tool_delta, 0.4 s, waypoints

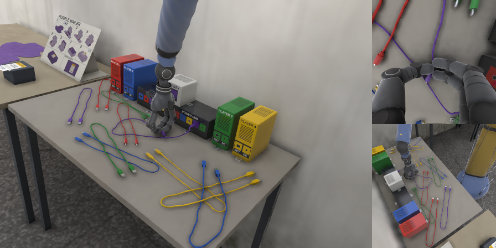R -35 661 1081, 0 100 -1, 63 0 78, 0, tips 0 -12 159, 15 6 159, -15 7 160. Base. Camera 673, 5 50 87, 99 -11 0

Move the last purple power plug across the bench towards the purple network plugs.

R500500470500500500500t500505497i500497499m500496499 B500500500
